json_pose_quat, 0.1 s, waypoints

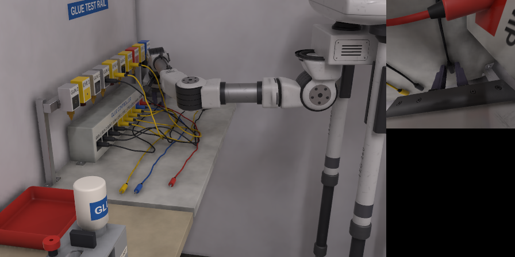R 731 -462 16, 1 -41 -91, 98 -18 9, 21. Base. Camera 588 1285 573, 1 -93 -36, -100 0 -1
{"arm": {"position": [0.731, -0.462, 0.016], "rotation": [0.164, 0.757, 0.620, -0.127], "gripper": 0.021}, "base": [0.000, 0.000, 0.000]}

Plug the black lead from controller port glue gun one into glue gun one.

{"arm": {"position": [0.731, -0.462, 0.017], "rotation": [0.164, 0.759, 0.617, -0.126], "gripper": 0.000}}
